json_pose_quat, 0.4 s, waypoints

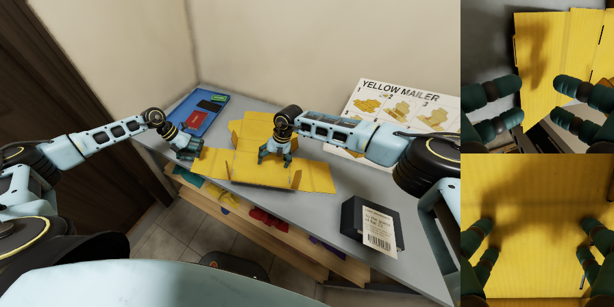R 532 -67 836, 0 0 -100, 7 -100 0, 91, tips 19 -53 131, 19 54 131, -19 53 131, -19 -53 131. L 470 240 848, 4 -57 -82, 6 -82 57, 26, tips 19 21 109, 19 -21 109, -19 -20 109, -19 21 109. Base. Head 14 52. Camera 124 19 1360, 60 14 -79, 23 -97 0
{"right": {"position": [0.532, -0.067, 0.836], "rotation": [0.001, 0.999, 0.036, 0.000], "gripper": 0.091, "thumb": [0.019, -0.053, 0.131], "index": [0.019, 0.054, 0.131], "middle": [-0.019, 0.053, 0.131], "ring": [-0.019, -0.053, 0.131]}, "left": {"position": [0.470, 0.240, 0.848], "rotation": [0.300, 0.953, 0.034, 0.012], "gripper": 0.026, "thumb": [0.019, 0.021, 0.109], "index": [0.019, -0.021, 0.109], "middle": [-0.019, -0.020, 0.109], "ring": [-0.019, 0.021, 0.109]}, "base": [0.000, 0.000, 0.000], "head": [0.236, 0.903]}

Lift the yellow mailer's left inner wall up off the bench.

{"right": {"position": [0.531, -0.067, 0.829], "rotation": [0.000, 0.999, 0.036, -0.003], "gripper": 0.088, "thumb": [0.018, -0.053, 0.131], "index": [0.019, 0.051, 0.132]}, "left": {"position": [0.472, 0.238, 0.824], "rotation": [0.245, 0.969, 0.035, 0.009], "middle": [-0.019, -0.021, 0.109], "ring": [-0.019, 0.020, 0.110]}}
